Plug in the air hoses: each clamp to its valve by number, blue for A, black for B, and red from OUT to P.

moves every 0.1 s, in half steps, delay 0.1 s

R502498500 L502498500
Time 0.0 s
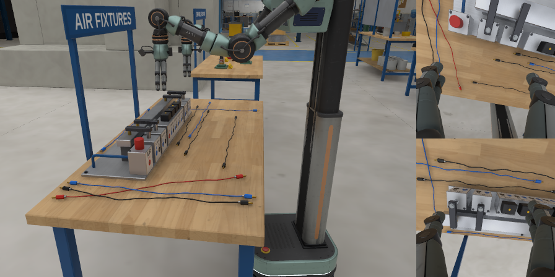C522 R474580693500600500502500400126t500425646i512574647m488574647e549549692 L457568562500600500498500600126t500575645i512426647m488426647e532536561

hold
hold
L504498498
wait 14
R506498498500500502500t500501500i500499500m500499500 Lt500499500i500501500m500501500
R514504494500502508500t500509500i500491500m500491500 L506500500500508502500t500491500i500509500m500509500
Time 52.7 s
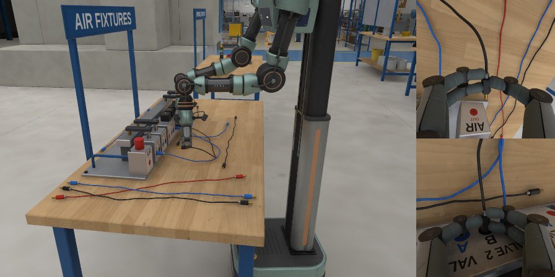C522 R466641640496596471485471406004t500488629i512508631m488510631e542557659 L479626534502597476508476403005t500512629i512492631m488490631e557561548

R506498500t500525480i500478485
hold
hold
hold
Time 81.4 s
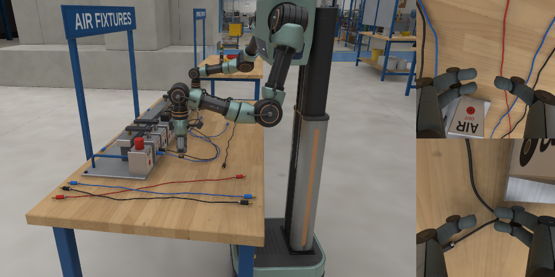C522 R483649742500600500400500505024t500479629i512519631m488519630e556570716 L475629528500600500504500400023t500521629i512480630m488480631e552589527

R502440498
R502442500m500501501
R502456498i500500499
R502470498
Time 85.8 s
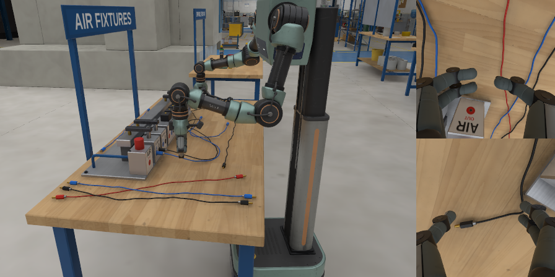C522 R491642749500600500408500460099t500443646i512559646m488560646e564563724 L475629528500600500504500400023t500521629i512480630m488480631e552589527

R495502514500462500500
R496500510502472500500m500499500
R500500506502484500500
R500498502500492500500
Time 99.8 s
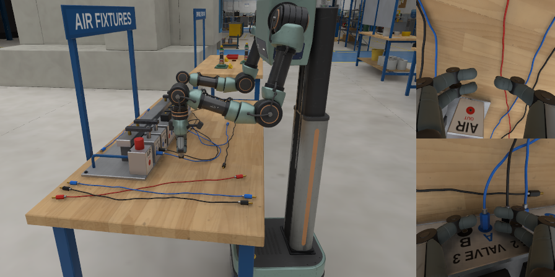C522 R467639650496597476487476404024t500479630i512520631m488520630e549590664 L475629528500600500504500400023t500521629i512480630m488480631e552589527

R516450507500502500500
R530448509500508498500
R544456510502516496500
R557476518504528492500
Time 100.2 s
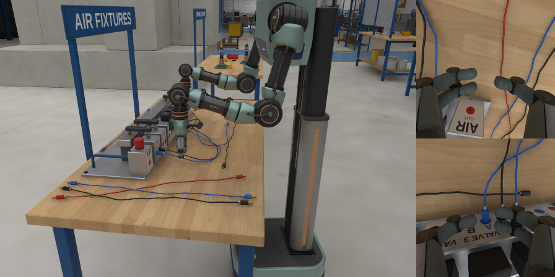C522 R472630651496597476483476404024t500479630i512520631m488520630e551590666 L474629528500600500504500400023t500521629i512480630m488480631e552589527

R565492526506540488500
R573502531508550488500
R573506531508552488500
R575510533508556488500
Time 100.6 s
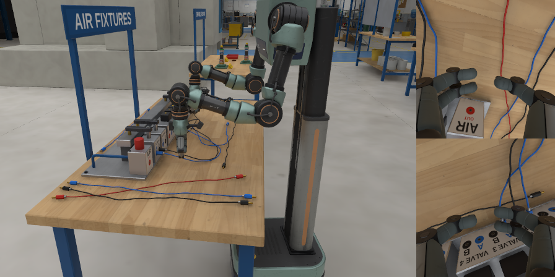C522 R485628657497598482454482413024t500479630i512520631m488520630e562592669 L475629528500600500504500400023t500521629i512480630m488480631e552589527

R573510533508556490500
R573510533508556492500
R573508533508554492500
R573508533506554492500
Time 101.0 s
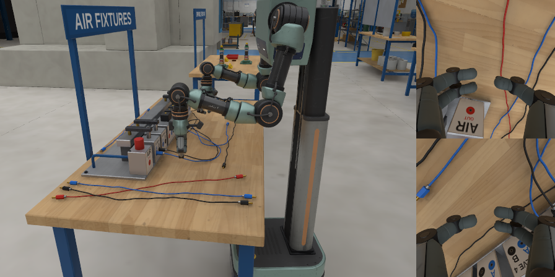C522 R500631664498599488422491438024t500479630i512520631m488520630e577591676 L475629528500600500504500400023t500521629i512480630m488480631e552589527

R571508531508554494500
R573508531508556494500
R573508533508556496500
R571508531508554496500
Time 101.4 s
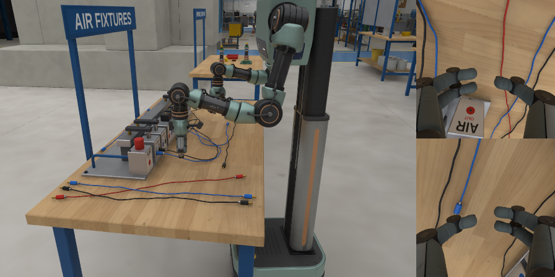C522 R515633671499600494404497472024t500479630i512520631m488520630e592586687 L475629528500600500504500400023t500521629i512480630m488480631e552589527

R565508528508550498500
R551506522506538498500
R535504515504526498500
R516500507502514500500
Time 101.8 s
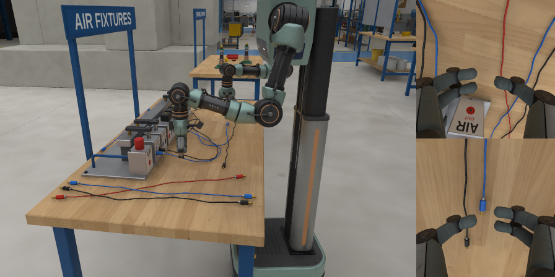C522 R527634677500600499400500503024t500479630i512520631m488520630e603577698 L475629528500600500504500400023t500521629i512480630m488480631e552589527

hold
hold
R502500500
hold
R502508498500502500500
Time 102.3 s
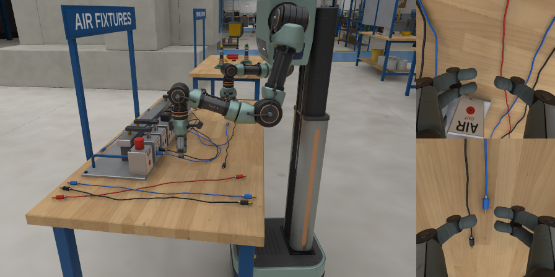C522 R528635677500600500400500507024t500479630i512520631m488520630e605575700 L474629528500600500504500400023t500521629i512480630m488480631e552589527

R502520498500508500500
R500536496500514500500
R498548494500516500500
R500552494500514500500
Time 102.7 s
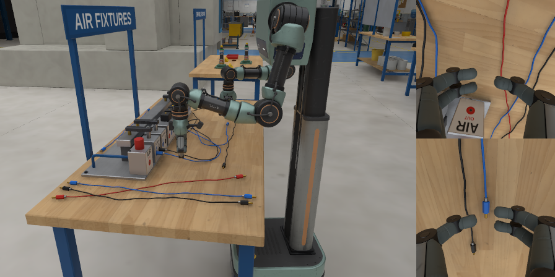C522 R528640677500600500401500514024t500479630i512520631m488520630e606577695 L475629528500600500504500400023t500521629i512480630m488480631e552589527

R500550496500512500500
R500540498
R502532500
R502518500
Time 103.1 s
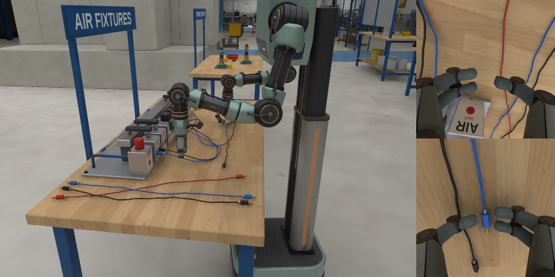C522 R528650676500600500402500521024t500479630i512520631m488520630e606581687 L475629528500600500504500400023t500521629i512480630m488480631e552589527

R502510500
hold
hold
hold
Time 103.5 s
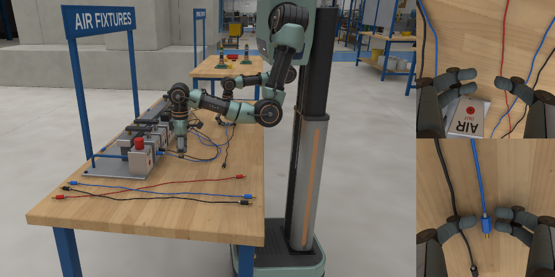C522 R528652676500600500402500521024t500479630i512520631m488520630e605581686 L475629528500600500504500400023t500521629i512480630m488480631e552589527

Rt500505500i500495500m500495500
hold
Rt500505500i500495500
Rt500503500i500495500m500495500
Rt500503500i500495500m500495500
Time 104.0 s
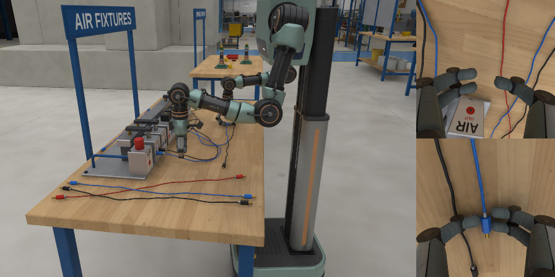C522 R528652676500600500402500521014t500484630i512515631m488515630e606581686 L475629528500600500504500400023t500521629i512480630m488480631e552589527

Rt500503500i500495500
Rt500498500i500495500m500501500
Ri500495500
Rt500505497i500497498m500495498
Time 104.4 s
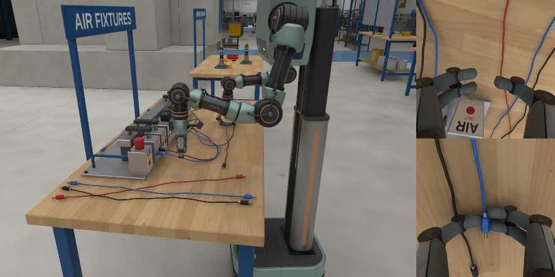C522 R528652676500600500402500521011t500484630i512510631m488513631e606581686 L475629528500600500504500400023t500521629i512480630m488480631e552589527

Rt500516490i500490493m500487493
Rt500524482i500484488m500480488
Rt500524481i500482487m500480487
Rt500523482i500481487m500480487
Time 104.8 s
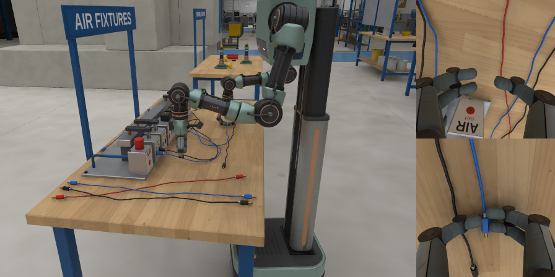C522 R528652676500600500402500521005t500487628i512508629m488511629e606581686 L475629528500600500504500400023t500521629i512480630m488480631e552589527

Rt500523482m500479487
Rt500524481
Ri500480486m500478487
hold
R502498500
R502492500
R502478498
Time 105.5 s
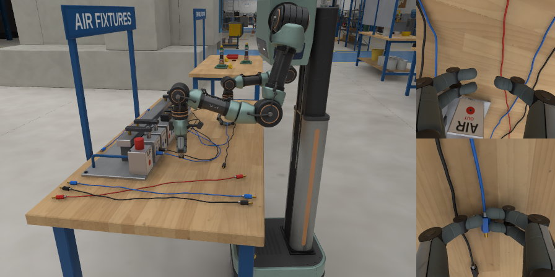C522 R528652676500600500402500521005t500488629i512508630m488511630e606581686 L475629528500600500504500400023t500521629i512480630m488480631e552589527

R500460496t500525480i500479485m500477485
R500446492
R500438488
R500442488
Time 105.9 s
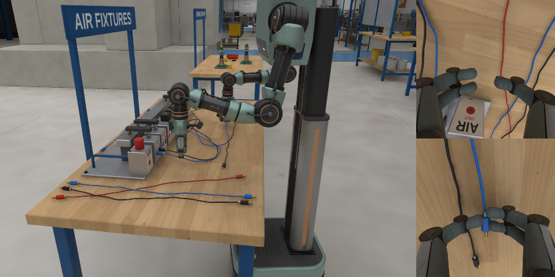C522 R528645675500600500402500521005t500488629i512508631m488511631e606580688 L475629528500600500504500400023t500521629i512480630m488480631e552589527

R498458492
R500474494
hold
hold
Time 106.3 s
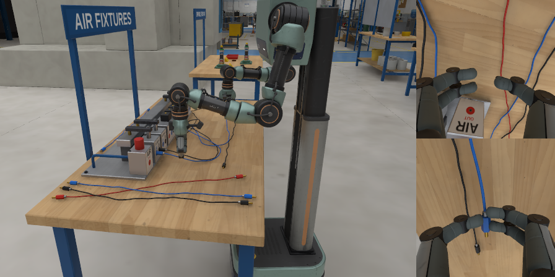C522 R527636673500600500402500521005t500488630i512509631m488511631e605580689 L475629528500600500504500400023t500521629i512480630m488480631e552589527

hold
hold
B499505502
B498516504
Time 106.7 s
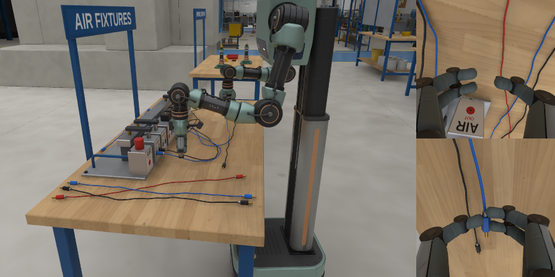C522 R527636673500600500402500521005t500488630i512509631m488511631e605580689 L475629528500600500504500400023t500521629i512480630m488480631e552589527

B497530508
B496542511
R502494488 B495552515
B494559516
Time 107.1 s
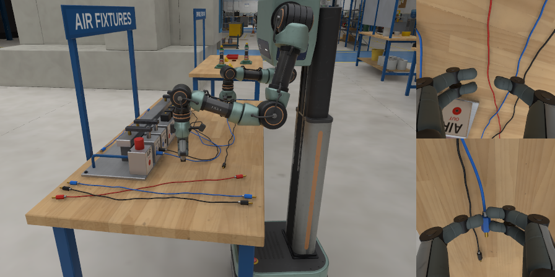C522 R527636662500600499402500519005t500488630i512509631m488511631e604581678 L477629516500600499506499400023t500521629i512480630m488480631e555589515

L502498500502500500500 B493564518
B493566518
B493563518
B494558516
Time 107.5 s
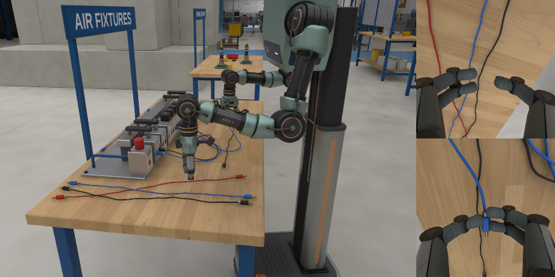C522 R527636632500600500401500514005t500488630i512509631m488511631e604580653 L485629483500600500511500401023t500521629i512480630m488480631e562589487

B494551514
B496541511
B497529508
B498516505
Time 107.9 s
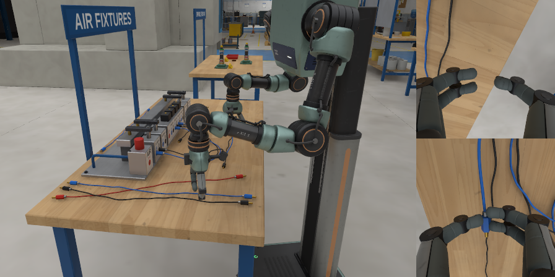C522 R529635607500600500400500510005t500488630i512509631m488511631e604580632 L493630456500600501516501401023t500521629i512480630m488480631e570588465

hold
hold
hold
hold
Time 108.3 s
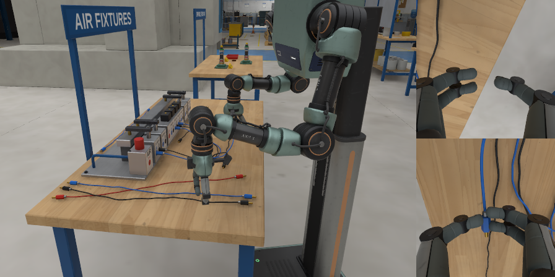C522 R529636603500600500400500509005t500488630i512509631m488511631e604580628 L495629452500600500516500401023t500521629i512480630m488480631e571589461

hold
hold
hold
hold
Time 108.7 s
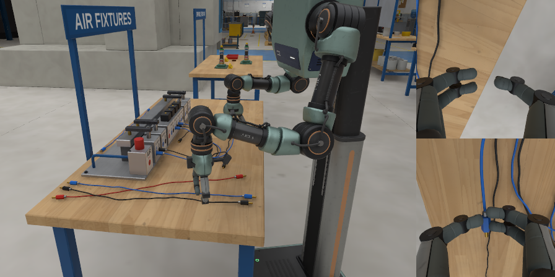C522 R529636603500600500400500509005t500488630i512509631m488511631e604580628 L494629452500600500516500401023t500521629i512480630m488480631e571588461

hold
R490498496500492500500
R476496489500482500500
R455494480500470500500
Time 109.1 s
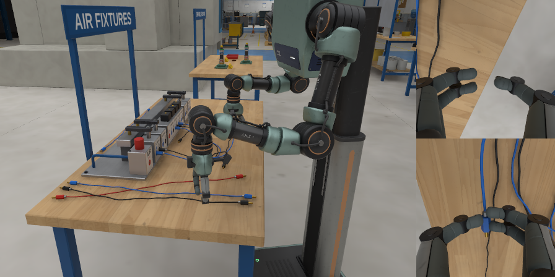C522 R528636603500600500400500507005t500488630i512509631m488511631e604581627 L495629452500600500516500401023t500521629i512480630m488480631e571588461

R441494474500458500500
R429492471500450500500
R423490471500446500500
R421490469500446502500
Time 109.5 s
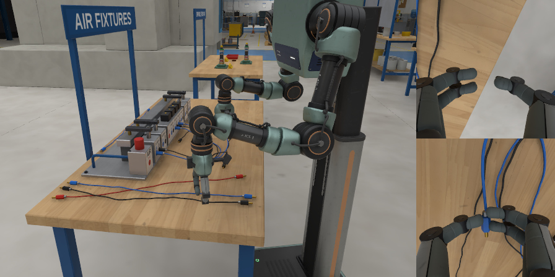C522 R517635598501600500402500479005t500488630i512509631m488511631e593589615 L494629452500600500516500401023t500521629i512480630m488480631e571588461

R423492469500446502500
R427492469500446500500
R425490469500446500500
R423490469500446502500
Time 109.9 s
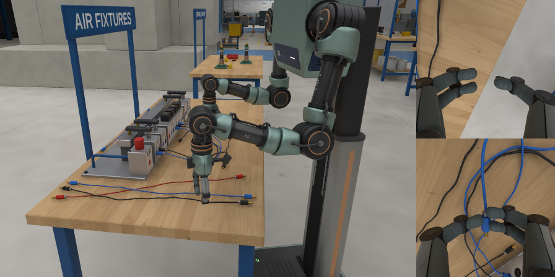C522 R500633591500600500418500443005t500488630i512509631m488511631e576593603 L494629452500600500516500401023t500521629i512480630m488480631e572589461

R423492471500446502500
R423492471500446502500
R425490471500446502500
R425492471500446502500
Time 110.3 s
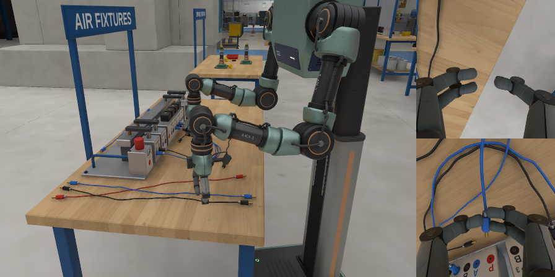C522 R483632585500600500445500416004t500488630i512509631m488511631e560592594 L494629452500600500516500401023t500521629i512480630m488480631e572589461

R429496471500450500500
R441510480500462500500
R456524488500474502500
R472536495500486502500
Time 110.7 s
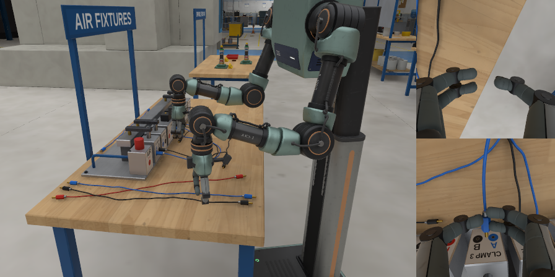C522 R468632579501600500477500403004t500488630i512509631m488511631e546587589 L494629452500600500516500401023t500521629i512480630m488480631e572589461

R484540499
R492530502
R496518502
R498506502
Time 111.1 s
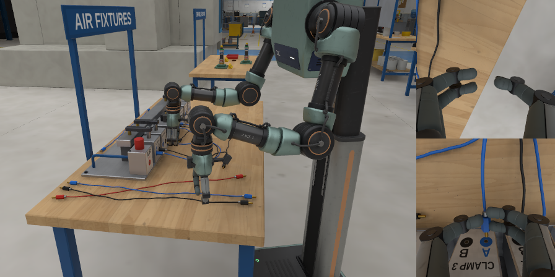C522 R464640578500600500483500401004t500488630i512509631m488511631e542586589 L495629452500600500516500401023t500521629i512480630m488480631e572589461

R502502502
hold
hold
hold
R498498502498498500500
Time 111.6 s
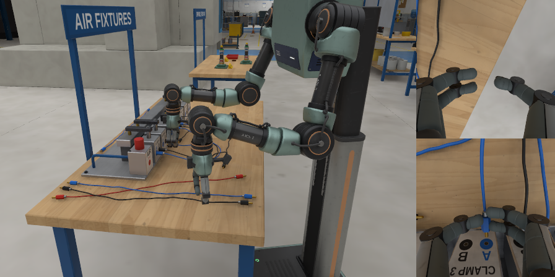C522 R463641578500600500483500401004t500488630i512509631m488511631e542586589 L495629452500600500516500401023t500521629i512480630m488480631e572589461

R496498502
R490498504
R486498506
R482498507
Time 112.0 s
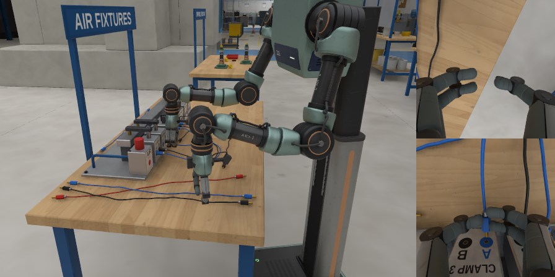C522 R462641579500600499484499401004t500488630i512509631m488511631e541585590 L495629452500600500516500401023t500521629i512480630m488480631e572589461

R482498505
R484498503
R482496503
R476496505
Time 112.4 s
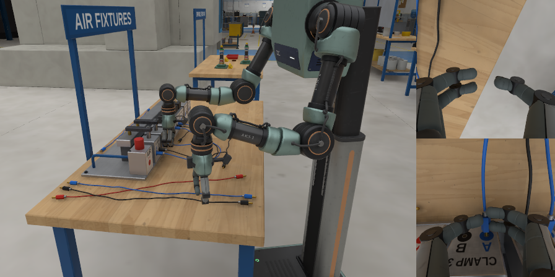C522 R459641579501600499484499401004t500488629i512509631m488511631e537584591 L495629452500600500516500401023t500521629i512480630m488480631e572589461

R466496507
R462496507
R456492510t500525479i500477484
R454492512
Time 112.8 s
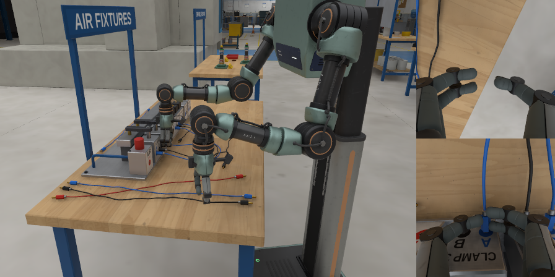C522 R456641580501600499484500401005t500488630i512508631m488511631e533581591 L495629452500600500516500401023t500521629i512480630m488480631e572588461

R458494509
R458494509
R458494509
hold
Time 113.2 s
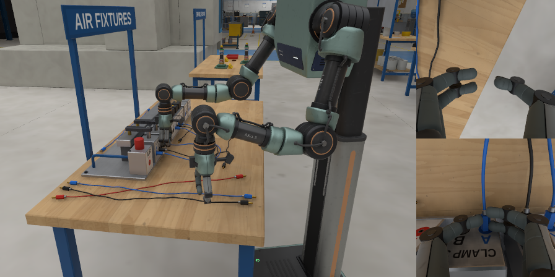C522 R455641580501600499484500401004t500488630i512508631m488511631e532580591 L496629452500600500516501401023t500521629i512480630m488480631e572588461

hold
R472496507
R484496505
R496498502
R506498502
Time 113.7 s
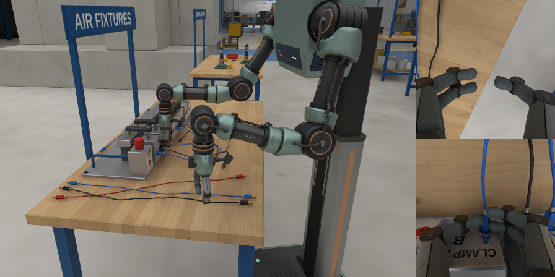C522 R455641580500600500484500401004t500488630i512508631m488511631e533581591 L495629452500600500516500401023t500521629i512480630m488480631e571589461

R508498502
hold
hold
hold
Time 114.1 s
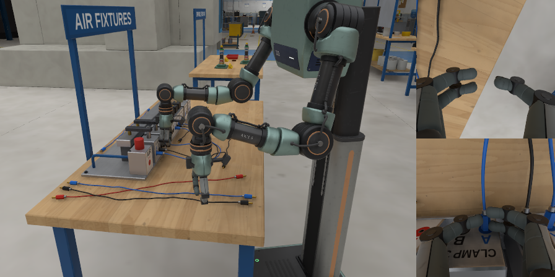C522 R455641580500600500484499401004t500488630i512508631m488511631e535583591 L494629452500600500516500401023t500521629i512480630m488480631e571589461

Rm500476484
R506500500t500519485i500485489m500483489
Rt500504495i500499496m500497496
Rt500493500i500510499m500507499
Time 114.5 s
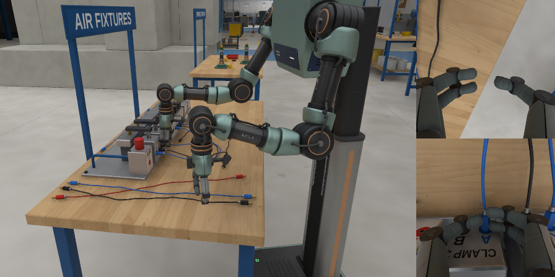C522 R455641580500600500484499401005t500488630i512508631m488511631e535582591 L494629452500600500516500401023t500521629i512480630m488480631e572589461

Rt500490500i500512499m500509499
Rt500490501i500513500m500510500
Rt500495501i500506501m500506501
Rt500499500i500501501m500502501
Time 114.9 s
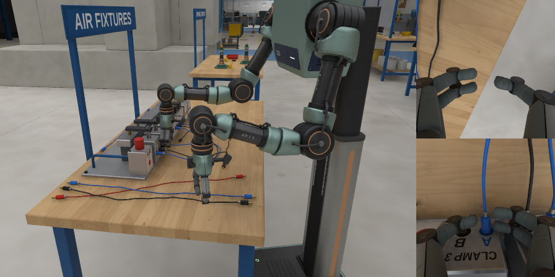C522 R456641580500600499484499401024t500479630i512520630m488519630e535583591 L495629452500600500516500401023t500521629i512480630m488480631e572589461

hold
R500498502m500499500
hold
R500496502
R500494502
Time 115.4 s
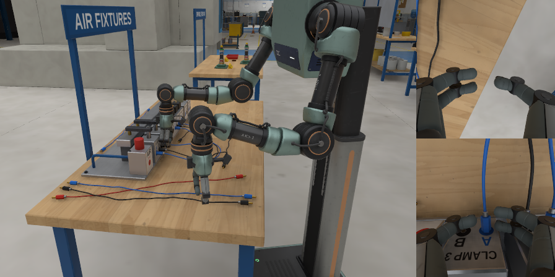C522 R456641580500600499484499401024t500479630i512519631m488520631e535582591 L495629452500600500516500401023t500521629i512480630m488480631e572589461

R500484500
R504472500
R510456500
R518446499500502500500
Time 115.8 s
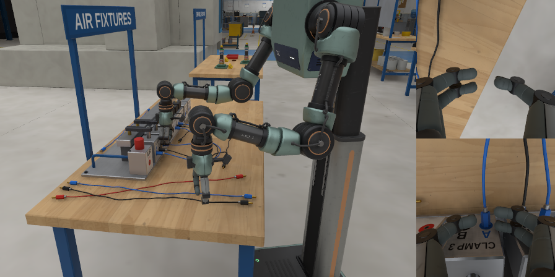C522 R456637580500600499484499401024t500479630i512519631m488520631e535582591 L494629452500600500516500401023t500521629i512480630m488480631e572589461

R524448501500512500500
R530458503500522500500
R530474509500536498500
R528490513500548498500
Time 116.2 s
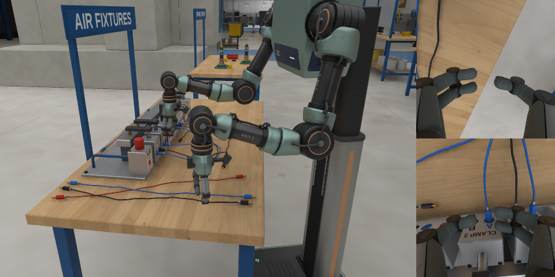C522 R461627580499600499473499404024t500479630i512519631m488520631e538584591 L495629452500600500516500401023t500521629i512480630m488480631e572589461

R525498517500556500500
R525502517500560500500
R525500517500558500500
R525502517500558498500
